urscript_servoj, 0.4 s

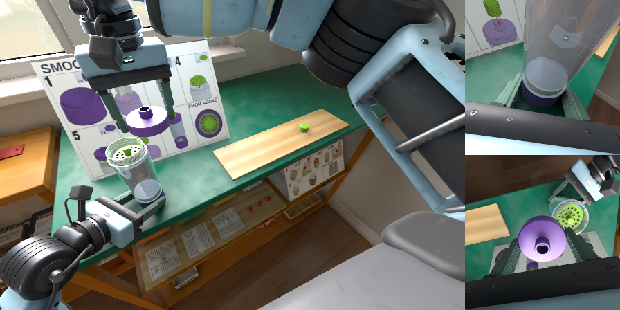R joints 142 6 -89 70 -71 100 -122, 535 5 1060, 0 1 -100, -14 99 1, 74. L joints 44 22 -24 125 -139 59 -9, 518 65 856, 61 -68 -40, -75 -67 0, 61. Torso joints 352. Camera 208 -30 1255, 65 -27 -71, -38 -93 0
servoj([2.4756, 0.1109, -1.5491, 1.2205, -1.2382, 1.7406, -2.1369]) # right
rq_move(84) # right
servoj([0.7724, 0.3770, -0.4145, 2.1747, -2.4323, 1.0243, -0.1587]) # left
rq_move(114) # left
set_torso([0.352])

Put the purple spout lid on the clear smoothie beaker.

servoj([2.4457, -0.0563, -1.5210, 1.0734, -1.2827, 1.7417, -2.4581]) # right
rq_move(108) # right
servoj([0.7729, 0.3769, -0.4149, 2.1754, -2.4331, 1.0256, -0.1584]) # left
rq_move(137) # left
